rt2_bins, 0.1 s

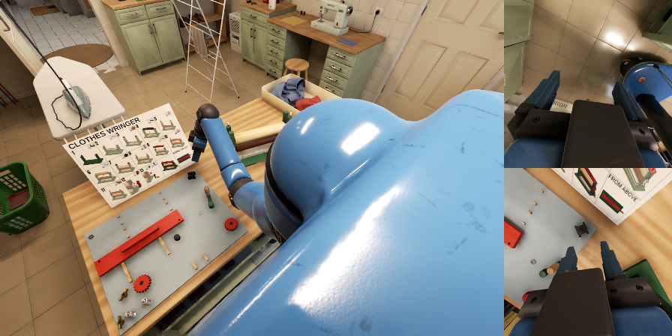R 621 -431 967, 31 21 -93, 55 -84 -1, 44. L 321 669 842, 0 0 -100, 0 -100 0, 94. Base. Head -55 51. Camera 74 -62 1627, 36 -52 -77, -82 -57 0

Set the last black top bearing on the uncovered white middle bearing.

0 131 134 119 127 128 140 137 128 128 128 128 128 128 0 128 128 128 128 128
